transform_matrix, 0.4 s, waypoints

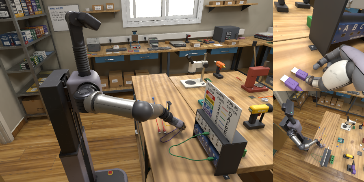R 596 -85 34, 46 35 -82, 60 -80 0, 8, tips 13 24 104, 13 54 106, 5 36 62, -8 34 55. Base. Camera 251 -867 737, 8 88 -47, 99 -11 -4
matrix: 0.652 0.602 0.462 0.596 0.493 -0.799 0.345 -0.085 0.577 0.003 -0.817 0.034; gripper: 0.008; thumb: 0.013 0.024 0.104; index: 0.013 0.054 0.106; middle: 0.005 0.036 0.062; ring: -0.008 0.034 0.055
base: 0.000 0.000 0.000

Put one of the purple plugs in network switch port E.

matrix: 0.656 0.595 0.464 0.610 0.487 -0.804 0.342 -0.075 0.577 0.001 -0.817 0.018; index: 0.013 0.054 0.105; middle: 0.005 0.037 0.062
